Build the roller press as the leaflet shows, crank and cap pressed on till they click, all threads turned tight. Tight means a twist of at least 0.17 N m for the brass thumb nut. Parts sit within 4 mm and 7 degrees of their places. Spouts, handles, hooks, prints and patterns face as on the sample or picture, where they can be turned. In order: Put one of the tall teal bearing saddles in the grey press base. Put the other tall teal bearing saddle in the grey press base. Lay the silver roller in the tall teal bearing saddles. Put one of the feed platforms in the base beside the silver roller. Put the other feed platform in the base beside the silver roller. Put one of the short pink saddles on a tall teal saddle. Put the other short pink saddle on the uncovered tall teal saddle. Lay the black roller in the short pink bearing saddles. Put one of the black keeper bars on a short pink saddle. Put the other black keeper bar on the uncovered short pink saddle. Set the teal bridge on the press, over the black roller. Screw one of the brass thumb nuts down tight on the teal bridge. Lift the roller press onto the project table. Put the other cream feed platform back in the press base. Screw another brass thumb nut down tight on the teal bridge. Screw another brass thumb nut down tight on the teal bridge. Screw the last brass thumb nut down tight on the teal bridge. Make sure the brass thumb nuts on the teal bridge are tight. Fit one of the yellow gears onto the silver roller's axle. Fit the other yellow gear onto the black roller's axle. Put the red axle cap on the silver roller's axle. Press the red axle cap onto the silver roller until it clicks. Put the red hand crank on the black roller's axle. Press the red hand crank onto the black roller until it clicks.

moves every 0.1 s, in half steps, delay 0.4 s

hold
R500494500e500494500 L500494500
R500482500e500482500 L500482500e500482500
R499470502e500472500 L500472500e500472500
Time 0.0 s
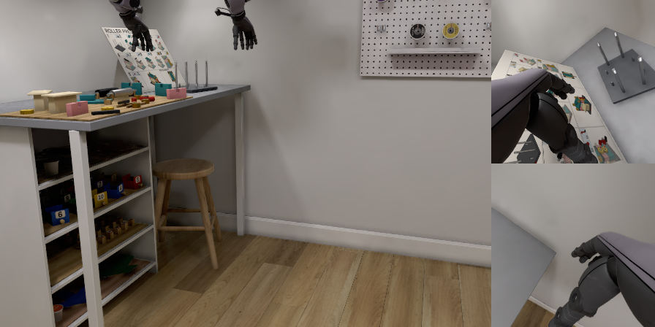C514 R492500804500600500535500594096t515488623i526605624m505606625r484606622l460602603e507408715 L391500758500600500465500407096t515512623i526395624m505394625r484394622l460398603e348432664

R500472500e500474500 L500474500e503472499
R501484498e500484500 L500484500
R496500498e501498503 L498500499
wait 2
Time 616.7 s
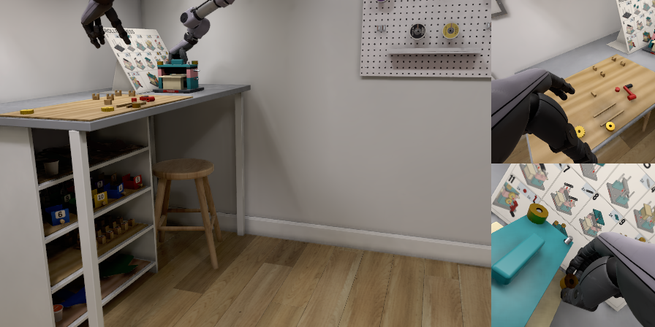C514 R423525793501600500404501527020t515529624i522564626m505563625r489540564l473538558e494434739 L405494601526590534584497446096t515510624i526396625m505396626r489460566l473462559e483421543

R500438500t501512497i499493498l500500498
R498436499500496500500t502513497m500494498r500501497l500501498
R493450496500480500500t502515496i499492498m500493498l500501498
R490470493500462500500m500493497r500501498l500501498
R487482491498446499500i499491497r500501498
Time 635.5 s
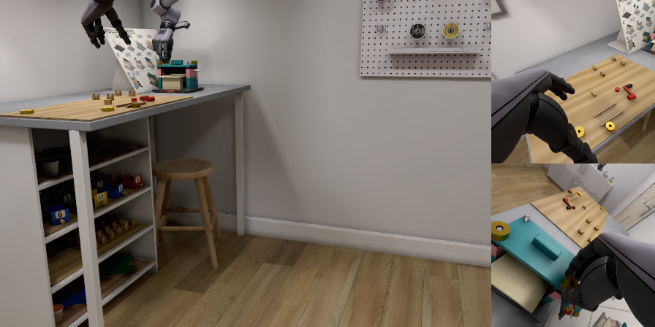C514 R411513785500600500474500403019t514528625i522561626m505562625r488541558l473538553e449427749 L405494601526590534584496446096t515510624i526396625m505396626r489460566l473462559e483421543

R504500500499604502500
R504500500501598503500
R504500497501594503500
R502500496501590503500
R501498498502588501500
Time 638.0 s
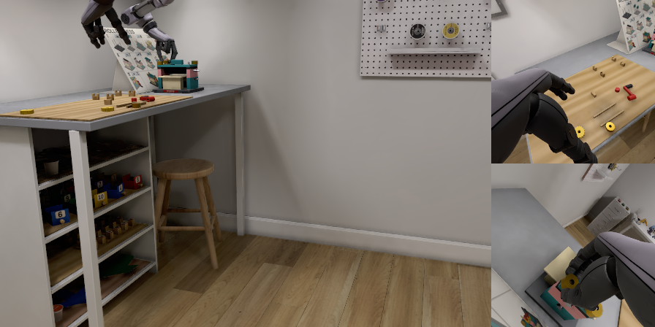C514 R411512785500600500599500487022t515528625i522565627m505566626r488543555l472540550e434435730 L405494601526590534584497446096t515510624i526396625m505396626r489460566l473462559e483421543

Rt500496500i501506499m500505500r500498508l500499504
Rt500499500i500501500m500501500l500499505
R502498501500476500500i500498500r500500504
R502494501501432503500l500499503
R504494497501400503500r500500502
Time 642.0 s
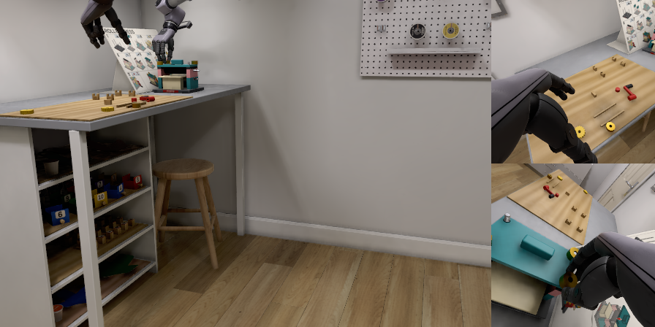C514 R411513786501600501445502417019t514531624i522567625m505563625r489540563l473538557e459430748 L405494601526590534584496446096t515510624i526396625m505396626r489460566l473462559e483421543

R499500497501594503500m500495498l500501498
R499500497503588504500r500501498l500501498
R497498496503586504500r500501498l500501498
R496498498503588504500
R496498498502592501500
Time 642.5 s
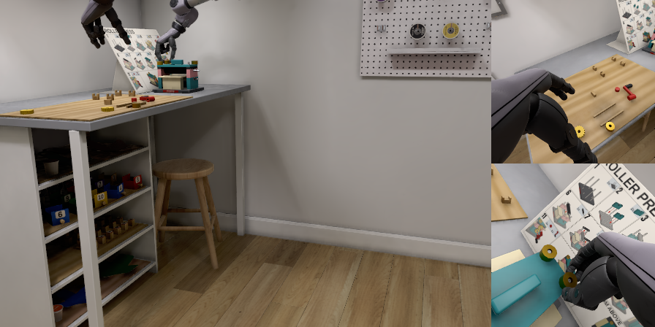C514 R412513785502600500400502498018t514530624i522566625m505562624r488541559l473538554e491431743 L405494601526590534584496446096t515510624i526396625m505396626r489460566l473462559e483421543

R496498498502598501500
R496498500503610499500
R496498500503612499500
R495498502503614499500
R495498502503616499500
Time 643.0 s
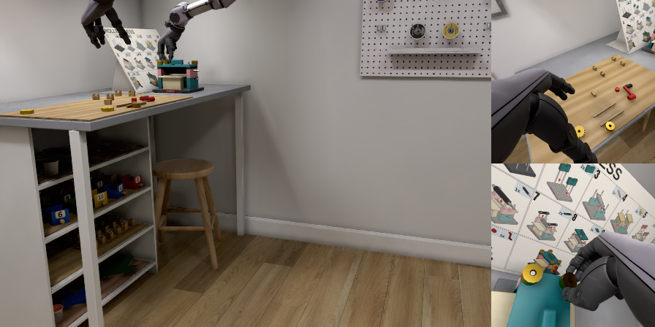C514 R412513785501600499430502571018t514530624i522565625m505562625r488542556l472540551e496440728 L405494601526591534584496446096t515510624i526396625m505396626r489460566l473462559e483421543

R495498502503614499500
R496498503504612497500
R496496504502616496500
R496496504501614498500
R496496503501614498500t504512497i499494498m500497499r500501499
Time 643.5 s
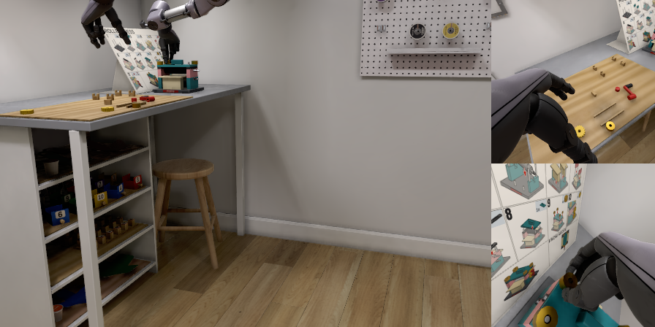C514 R412513785500600499525501597018t514530624i522565625m505562624r488542556l472540551e475449716 L405494601525591534584497446096t515510624i526396625m505396626r489460566l473462559e483421543

R498496504501614498500t501504499i500498499m500499499r500501500
R498496504499604497500t500499500i500499500m500500499r500499500
R501496503499570497500i500501500m500501500r500499501
Rt500499500
Ri500501500m500501500
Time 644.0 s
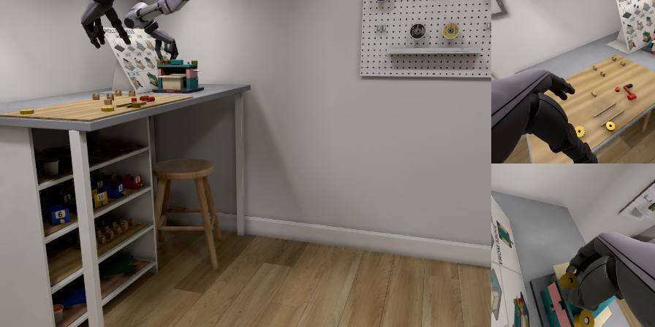C514 R411513785499600500596500527019t514530624i522566625m505562625r488543556l472540551e446444722 L405494601525591534584497446096t515510624i526396625m505396626r489460566l473462559e483421543

Rt501498500i500503500m500502500
Rt501494500i501506500m500507500r500499502l500499502
Rt502492500i501506500m500508500r500499505l500499504
Rt501495500r500499505l500499505
Rr500499506l500499505
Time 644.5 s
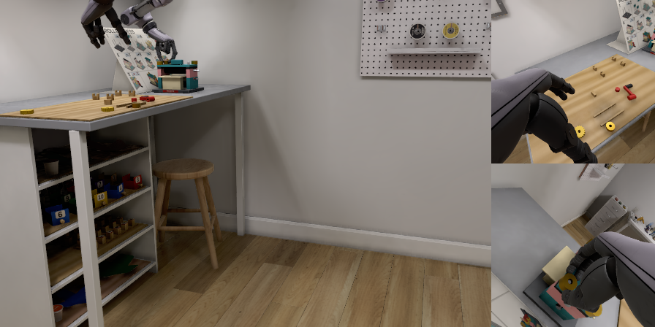C514 R411513785501600500599499486024t513527624i522567625m505564625r488542557l472540551e434435730 L405494601526590534584497446096t515510624i526396625m505396626r489460566l473462559e483421543

R500498500500486500500l500499504
R500494500499446502500r500500503
R501492498499406502500
R502496496500390500500r500500501
R500500500500388500500
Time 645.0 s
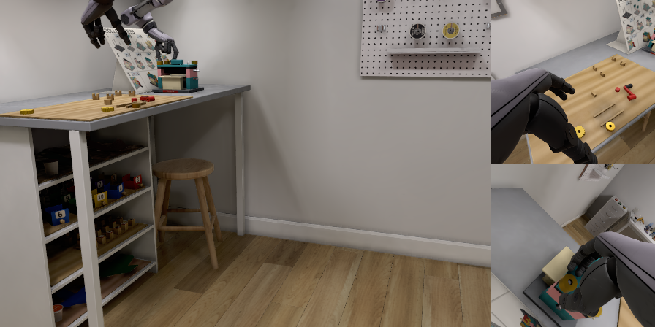C514 R411513785501600500599499487038t515520624i523573625m505573625r489540564l473538557e434435730 L405494601526590534584497446096t515510624i526396625m505396626r489460566l473462559e483421543

R500500500500386500500
R500500500501386503500
R500500500501388503500
R502500501502384501500
R500500500501384503500
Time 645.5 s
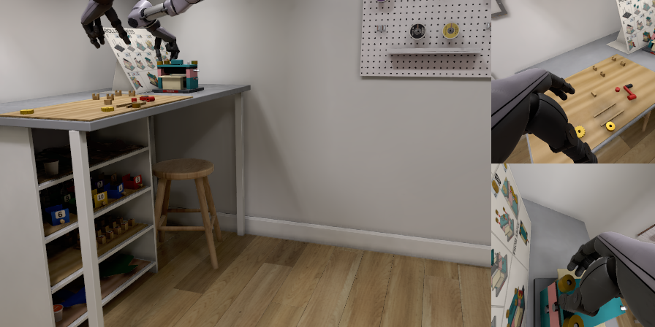C514 R411511785500600499573500568038t515520624i523573625m505573625r489540566l473537559e453447720 L405494601526590534584496446096t515510624i526396625m505396626r489460566l473462559e483421543

R500500500499384502500
R500498500499388502500
R500498500498388504500
R500498500500398504500
R501498503501408503500
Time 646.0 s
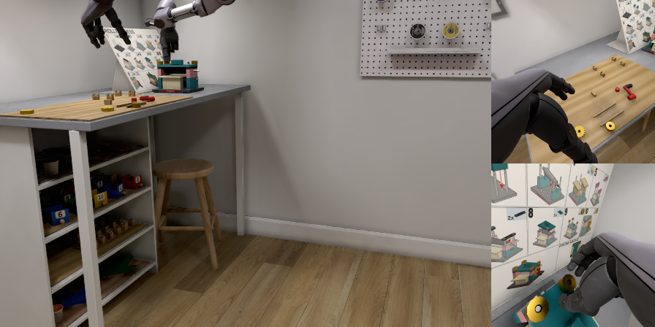C514 R411511785501600499478501597038t515520624i523574625m505573625r489540566l473537559e482448717 L405494601526590534584496446096t515510624i526396625m505396626r489460566l473462559e483421543

R501500503499412502500
R500500504497412501500
R499498502497412501500
R497496501497408501500
R499496502499404502500
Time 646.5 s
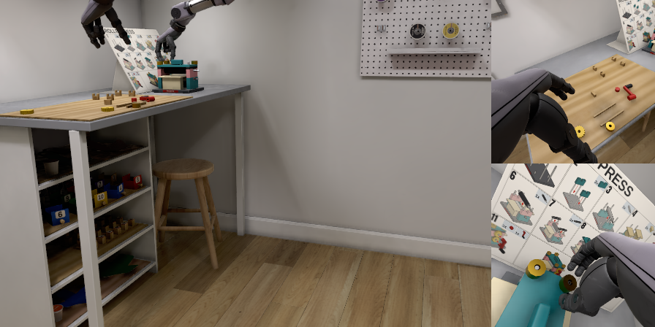C514 R411512785501600500408501539038t515520624i523574625m505573625r489540566l473537559e497437732 L405494601526590534584497446096t515510624i526396625m505396626r489460566l473462559e483421543

R496496503499396502500
R497498501497390501500
R496502498497396501500t500504500i500497500m500497500
R498506499498404499500t500505500i500496500m500496500
R499506497499418497500t500505500i500496500
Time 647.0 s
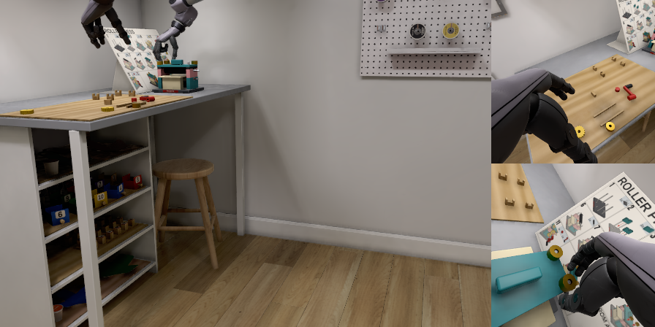C514 R412512785500600501410501457038t515520624i523574625m505573625r489540566l473537559e488430746 L405494601526590534584497446096t515510624i526396625m505396626r489460566l473462559e483421543

R496502496497450496500t500504500i500496500m500496500
Rt500504500i500496500m500496500
R501500498t500504500i500496500
R500498500500500500500t500504500i500496500m500496500
Rt501499500i500496500m500496501
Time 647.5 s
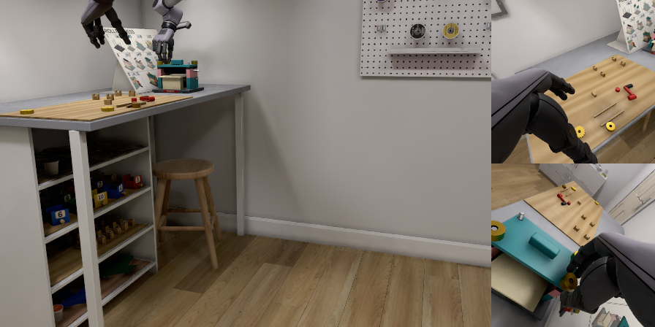C514 R411513785499600500473500404029t515525624i522569625m505569625r489540566l473537559e453428749 L405494601525591534584497446096t515510624i526396625m505396626r489460566l473462559e483421543

Ri500501500m500496501
R500500500500510500500t501505499i500499500m500500499
R500502500503544499500t501512498i500496499m500498498r500500498l500500499
R502504501503580499500t501517496i499492498m500495497r500500497l500500497
R504502497500602500500i499491497m500494497r500500497
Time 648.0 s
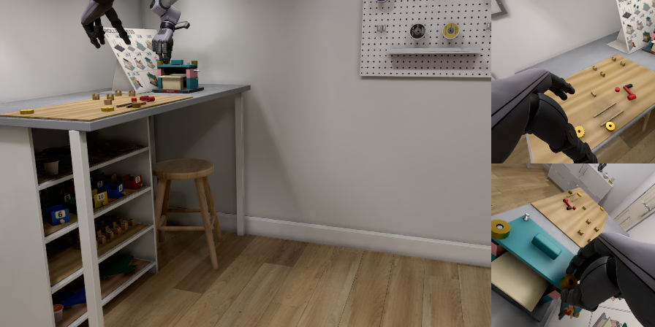C514 R411513785500600500475500403022t515526625i522565625m505563626r489540566l473537559e448427749 L405494601526590534584496446096t515510624i526396625m505396626r489460566l473462559e483421543

R502502496499610502500t502515496i499490497m500493498r500500497l500500498
R502502496499608502500t503515496r500500497l500500498
R502502496498604504500r500500497l500500498
R500502496500596504500r500500497l500500498
R500502496501590503500
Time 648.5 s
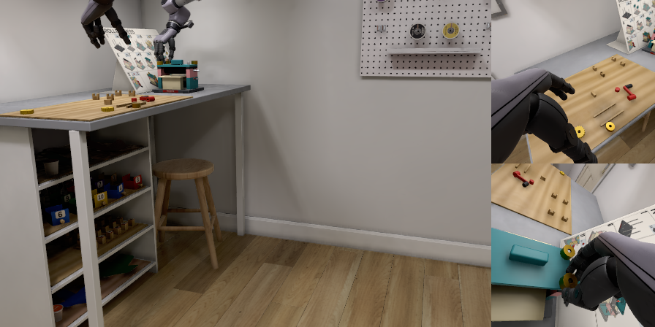C514 R411513786502600501425502434019t514530624i522565625m505563624r489540563l473538556e470431748 L405494601526590534584496446096t515510624i526396625m505396626r489460566l473462559e483421543

R500502496501588503500r500501498l500501498
R500500496501586503500
R498500495502586501500t505516496r500501498l500501498
R497502496502590501500
R497500496502600501500
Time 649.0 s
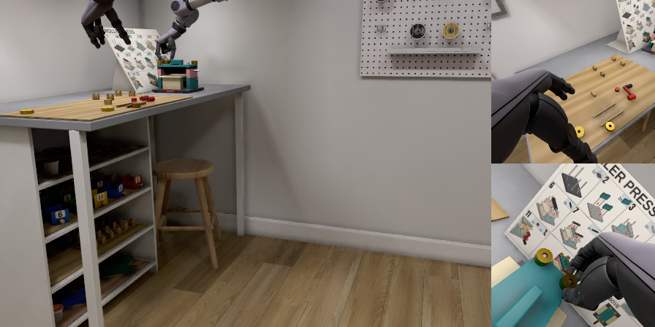C514 R411513785501600500402501517019t513529624i522564625m505562625r489540558l473538554e495433740 L405494601526590534584496446096t515510624i526396625m505396626r489460566l473462559e483421543

R497500496502610501500r500502499l500501499
R496502498502614501500
R496500500503614499500
R496500500501614498500
R496500500501614498500
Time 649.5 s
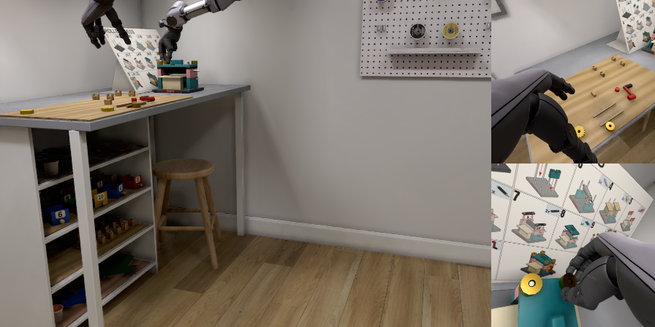C514 R412513785500600499449501586019t515530625i522565625m505562625r488541556l473539551e493443723 L405494601526591534584496446096t515510624i526396625m505396626r489460566l473462559e483421543

R496500500501614498500
R496500500501616498500t503516495m500496498l500501500
R496500503501612498500
R496500503499614497500t502511497i499494498m500497499
R499498502499616497500t501502500i500499500m500499500l500499500
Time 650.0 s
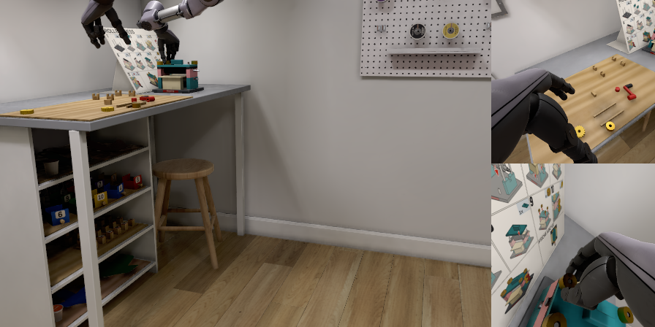C514 R412513785499600499549501587019t515529625i522565625m505562625r488543555l472540551e469450715 L405494601526591534584497446096t515510624i526396625m505396626r489460566l473462559e483421543

R499498502499600497500t501499500i500501500m500499500
R500498500499558497500m500500499
R500498500t501499500i500501500m500501500
Ri500501500
R500498500500500500500t501497500i500504500m500503500
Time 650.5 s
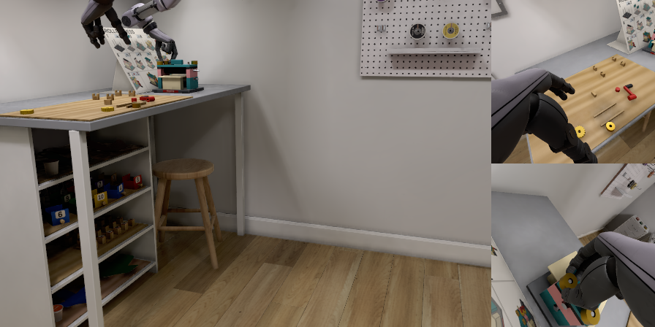C514 R411513785500600500600500502021t514528625i522565625m505563625r488543555l472540551e440440726 L405494601525591534584497446096t515510624i526396625m505396626r489460566l473462559e483421543

Rt501493500i501507500m500507500r500498504l500499503
Ri501507500m500508500r500497506l501498505
Ri500503500r500498508l500499506
R500500500500498500500l500499505
R501498503500466500500m500501500r500500504l500500504
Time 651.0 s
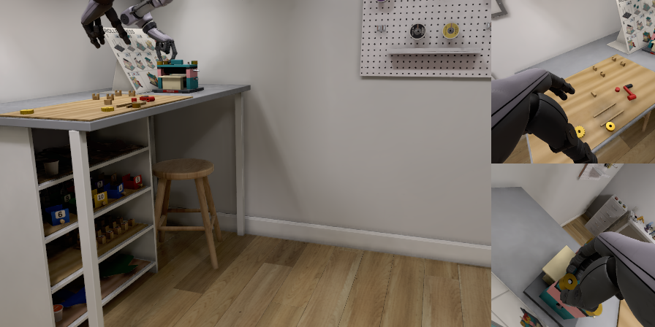C514 R411513785500600500599500486027t515525625i522569625m505566625r488543556l472539551e434435730 L405494601526590534584497446096t515510624i526396625m505396626r489460566l473462559e483421543

R501494503499422502500
R503494499499394502500
R501496498500386500500t500501500r500500501
R500500500502388501500
R500500500502388501500
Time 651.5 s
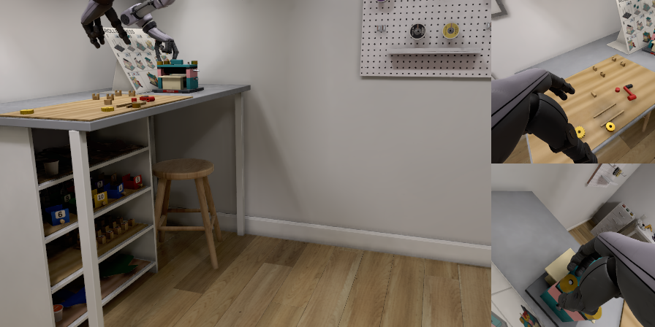C514 R411512785500600500600500503038t515520625i523573625m505573625r489540565l473538559e436437729 L405494601526590534584497446096t515510624i526396625m505396626r489460566l473462559e483421543

R502500501502384501500
R500500500502386501500
R500500500501386503500
R500500500499386502500
R499498502499386502500
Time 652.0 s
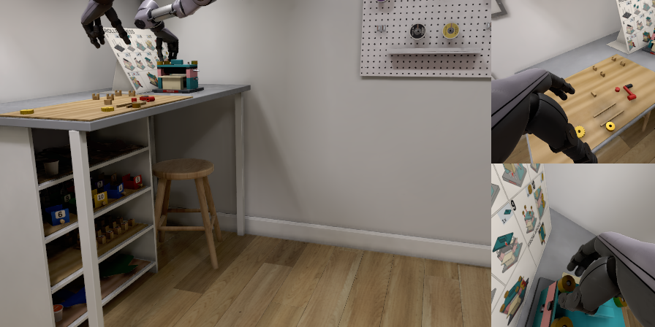C514 R411512785500600499548501588038t516521625i523573625m505573625r489540566l473538559e462449717 L405494601526590534584496446096t515510624i526396625m505396626r489460566l473462559e483421543

R497498501501386503500
R500498500500394504500
R500498500498402504500
R498498504499410502500
R499498502499414502500
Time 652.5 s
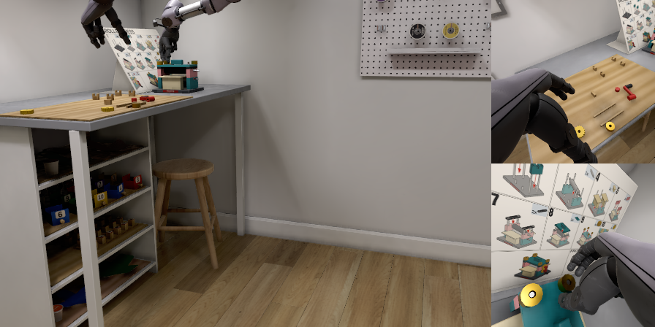C514 R411512785501600500449501586037t515521625i523573625m505573625r489540566l473538559e489445721 L405494601526590534584496446096t515510624i526396625m505396626r489460566l473462559e483421543

R501498503497416501500
R499498502497412501500
R496498503497408501500
R497496501499400502500
R496496503499394502500
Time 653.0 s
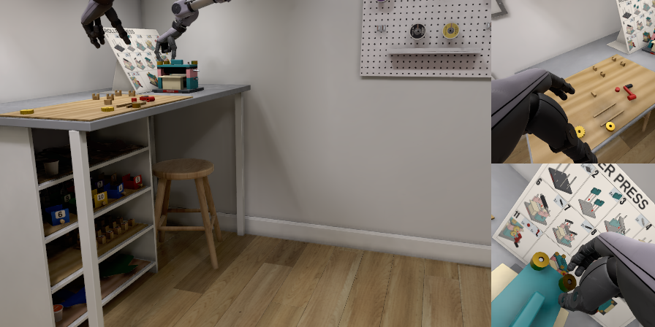C514 R412512785501600500401501517037t515521625i523573625m505573625r489540566l473538559e497434737 L405494601526590534584497446096t515510624i526396625m505396626r489460566l473462559e483421543

R497498501498392499500t500503500i500498500m500498500
R496502498498398499500t500506500i500495500m500495500
R496506498498406499500t499506500
R497506496496432498500t499506500i500495500m500495500
R496500496497466496500t500506500i500495500m500495500
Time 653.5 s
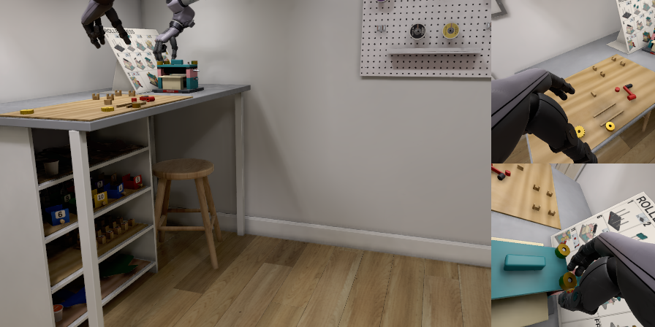C514 R412512786500600501425501434037t516521625i523573625m505573625r489540566l473538559e479430748 L405494601526591534584497446096t515510624i526396625m505396626r489460566l473462559e483421543

R501498498t500505500i500495500m500495500
Rt500500499i500499500m500495500
Rt501505498i500498499m500499499
R500500500500500500500t502512497i500495498m500497498r500500498l500500499
Rt502514496i500494498m500496498r500500497l500500497
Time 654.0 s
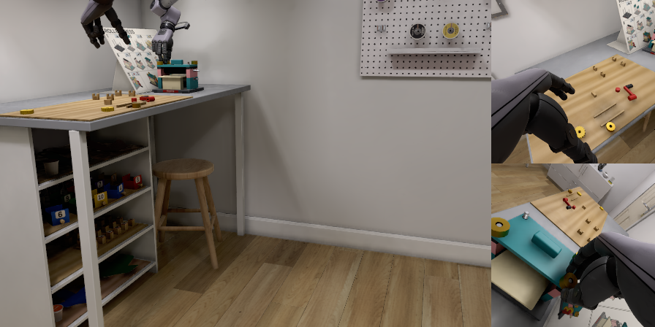C514 R411513785499600500476500403022t515529625i522566626m505565625r489540566l473538559e447427749 L405494601525591534584497446096t515510624i526396625m505396626r489460566l473462559e483421543

R500500500500522500500t502520494i499491498m500492497r500500497
R500500500500558500500t503529489i499486496m500487495r500500497l500500498
R500498500500582500500t504533486i499483494m500486493r500500497l500500498
R500498500500592500500t505536483i498480493m500484492r500500497l500500498
R498498499499580502500t506539481i498479492m500481491r500500497l500500498
R498496499500556504500t506539480r500501497l500501498
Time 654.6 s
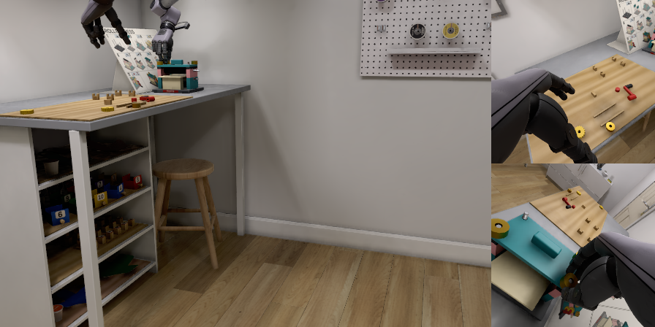C514 R411513785500600500470500405019t515530624i522565625m505564625r489540563l473538557e450428749 L405494601526591534584497446096t515510624i526396625m505396626r489460566l473462559e483421543

R498496499501538503500t507539480r500501497l500501498
R497498501500532500500l500501498
R497498501500532500500
R497498501501530503500t508539480r500501499l500501499
R497498501501530503500
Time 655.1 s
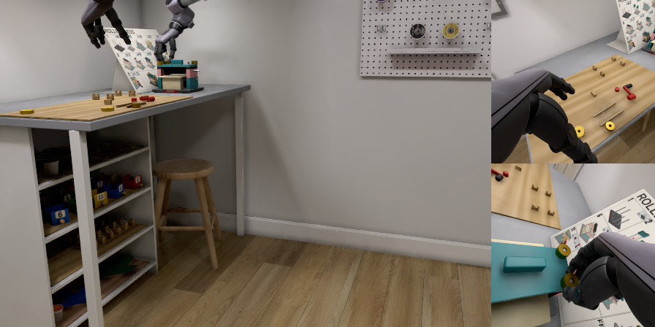C514 R412513785500600500416500445017t513532624i522565625m505564625r488541559l473538554e479431747 L405494601526590534584496446096t515510624i526396625m505396626r489460566l473462559e483421543

R497496501500532500500
R497498501500534500500
R497498501500532500500
R497498501502532501500
R496498503502532501500
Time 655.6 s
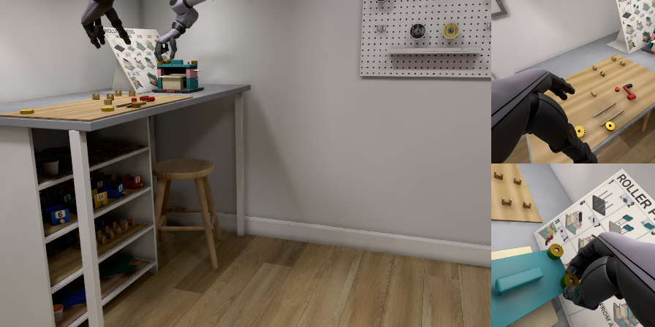C514 R412513785500600500404500472017t513532624i522565625m505564625r488542556l472540552e488430745 L405494601526590534584496446096t515510624i526396625m505396626r489460566l473462559e483421543

R496498503500528500500
R498498504500520500500t511539480r500501500l500501499
R498496504502514501500
R499500502500498500500
Rt512539480
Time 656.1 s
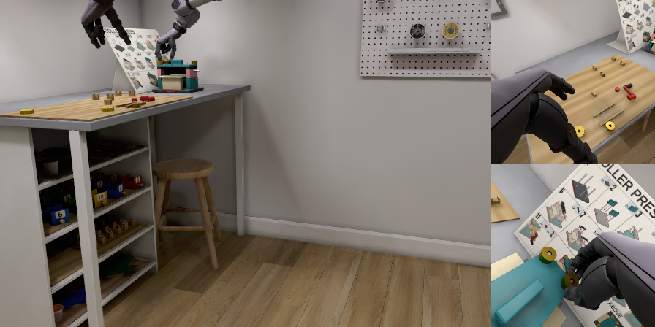C514 R412513785500600500400500501017t511532624i522564625m505564625r488542556l472540552e494432741 L405494601526591534584496446096t515510624i526396625m505396626r489460566l473462559e483421543

hold
hold
hold
Rt509529488i499486495m500486494
Rt503509498i500496499m500496499
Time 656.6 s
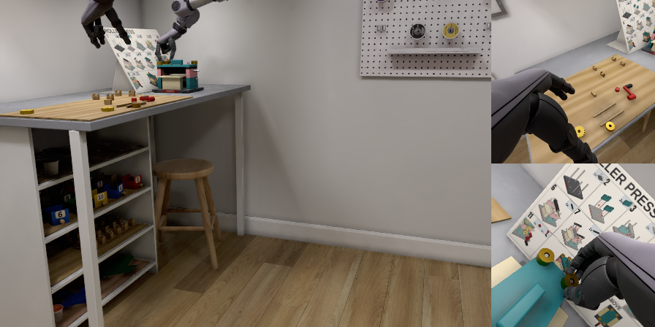C514 R411513785500600499400500508017t512532624i522564625m505564625r488543556l472541551e495432740 L405494601526590534584497446096t515510624i526396625m505396626r489460566l473462559e483421543

Rt500499500i500501500m500501500
R500498500
Ri500501500m500501500
R500500500t500500499i500501500m500501500
Rt500498500i500503500m500503500
Rt502492500i501507500m500507500r500499503l500499503
Rt503489500i501510500m500509500r500497506l500499504
Rt503492500i501506500r500497507l500499504
Rt501497500i500502500m500502500r500499505l500499504
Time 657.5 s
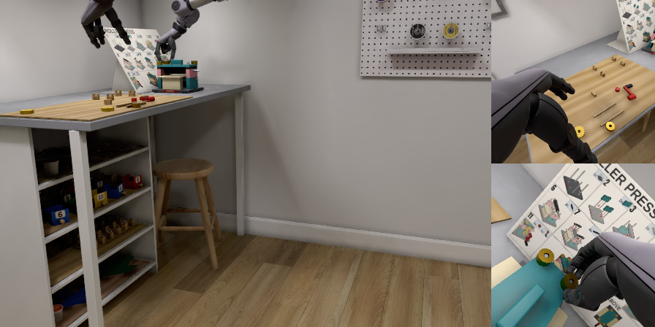C514 R411513785500600499400500508023t512529624i522566625m505566625r488543556l472541551e495432740 L405494601526590534584497446096t515510624i526396625m505396626r489460566l473462559e483421543

Ri500499500r500500504l500499504
Rt500501500m500499500l500499503
Rl500499502
Rr500500501
hold
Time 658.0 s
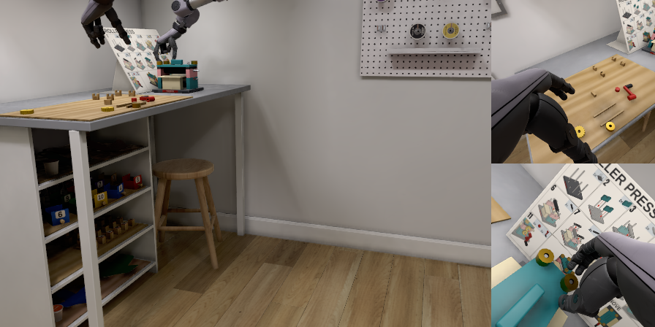C514 R411513785500600499400500508042t515518624i523576625m505575625r489540563l473539556e495432740 L405494601526590534584497446096t515510624i526396625m505396626r489460566l473462559e483421543

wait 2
R499498502t500502500i500498500m500498500
R497498501501498498500t500505500i500495500m500495500
Rm500495500
Rt500504500i500495500m500495500
Rt500504500i500495500m500495500
Rt500504500i500495500m500495500
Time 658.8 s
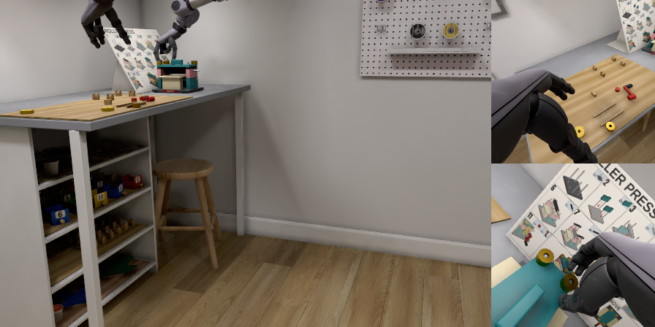C514 R411513785500600499400500508038t515520624i523573625m505573625r489540566l473538559e495432740 L405494601526590534584497446096t515510624i526396625m505396626r489460566l473462559e483421543

Rt500504500i500495500m500495500
Rt500504500i500495500m500495500
Rt500499500i500499500m500497500
Rt502515496i499493498m500493497r500500499l500500499
Rt504530488i499486494m500487493r500500497l500500498
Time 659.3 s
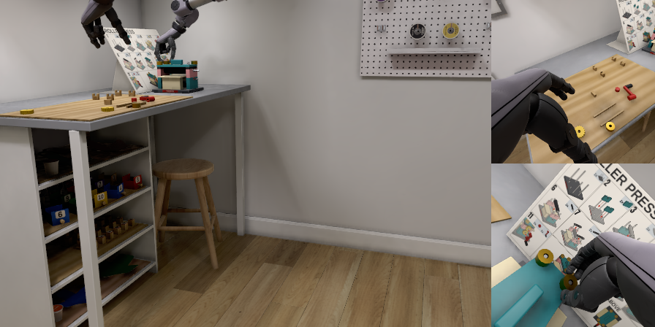C514 R411513785501600500400501507023t515527624i522565625m505565625r489540566l473538559e495433740 L405494601526590534584497446096t515510624i526396625m505396626r489460566l473462559e483421543

Rt505541481i498480492m500481490l500500497
R499500502t505539481r500500497
R499500502502506501500i498479492m500481490r500500497l500500498
R499500502501512503500l500500498
R498500504501516503500r500500497l500500498
R498498504502516501500
R499498502500514500500t508538481r500501497l500501498
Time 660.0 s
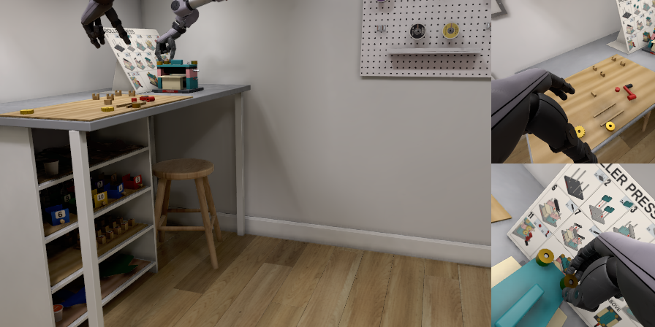C514 R411513785501600500400501507018t514530624i522563625m505562625r489540563l473538556e495433740 L405494601526590534584496446096t515510624i526396625m505396626r489460566l473462559e483421543

R499500502500514500500
R499500502500514500500
R499498502500514500500t510539481i498481492m500480490r500501498l500501498
R499500502500512500500
R500500500500500500500
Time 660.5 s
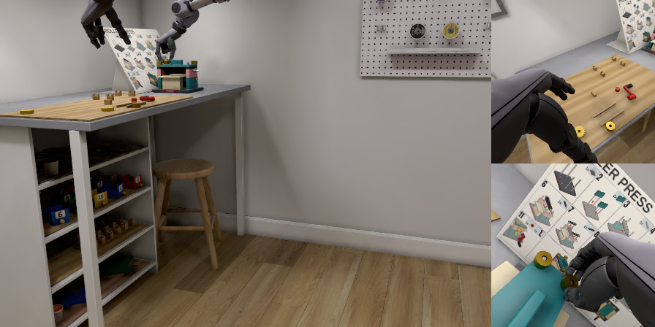C514 R411513785499600500402499520018t511530624i522562625m505563625r488541559l473538553e496434738 L405494601526591534584496446096t515510624i526396625m505396626r489460566l473462559e483421543

hold
Rt512539481r500501500l500501500
hold
hold
Rt511536484i499483493m500481491
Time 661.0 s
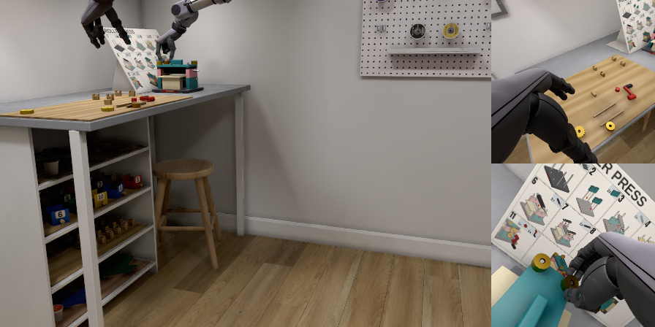C514 R411513785499600500404499527018t510530624i522562625m505563625r488542556l472539551e496435736 L405494601526591534584496446096t515510624i526396625m505396626r489460566l473462559e483421543

Rt505517495i499492498m500491497
Rt499500500i500501500m500499500
Rt500499500m500501500
R500500500
Rt501500500i500501500m500501500
Rt501499500i500501500m500501500
Rt501495500i501505500m500505500r500499501l500499501
Rt503492500i501509500m500508500r500499505l500499504
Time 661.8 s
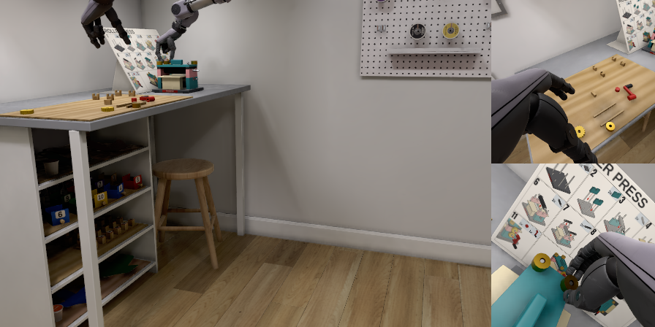C514 R411513785499600500404499526022t510527624i522564625m505564626r488543556l472540551e496435736 L405494601526590534584497446096t515510624i526396625m505396626r489460566l473462559e483421543

Rt503493500i501509500m500508499r500499505l500499504
Ri500505500r500499505l500499505
Rt501499500m500502500r500499505l500499504
Rr500499504l500499504
Rr500499503
Rt501501500
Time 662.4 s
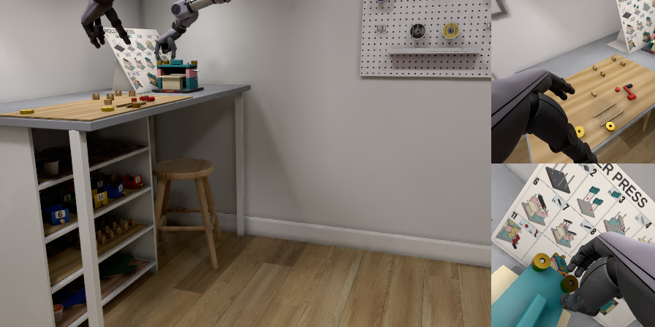C514 R411513785499600500404500527038t513520624i523573625m505573625r488542560l473539554e496435736 L405494601526590534584497446096t515510624i526396625m505396626r489460566l473462559e483421543

hold
R500498500t500499500i500501500m500501500
R500476500t500499500
R502448501
R501450503
R500476500
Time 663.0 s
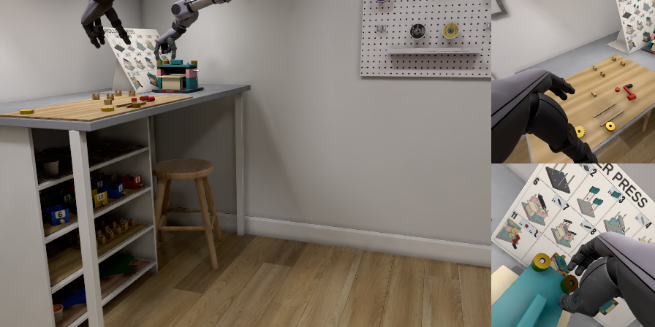C514 R411513785499600500404500527040t515519624i523574625m505575625r489540566l473538559e496435736 L405494601526590534584497446096t515510624i526396625m505396626r489460566l473462559e483421543

hold
hold
hold
B497502504
B488507515
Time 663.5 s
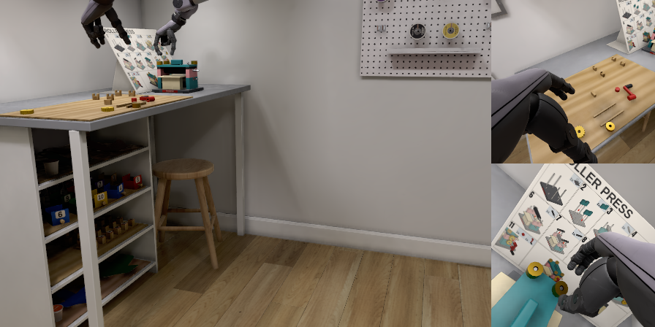C514 R411504785499600500404500527042t515518624i523575625m505576625r489540566l473538559e501430740 L405494601526590534584497446096t515510624i526396625m505396626r489460566l473462559e483421543

B477514528
B467520541
R501502498 B458525552
B451528559
B445530566
B443531568
